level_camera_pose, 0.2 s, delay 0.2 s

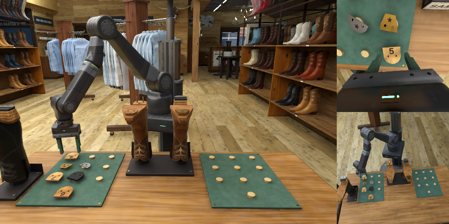R -456 458 943, 4 100 -1, -99 4 -10, 66. Base. Camera 1209, 0 28 96, 100 1 0
R386615486504600499401504490066 B500500500

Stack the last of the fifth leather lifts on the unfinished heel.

R387620486500600500400500491066
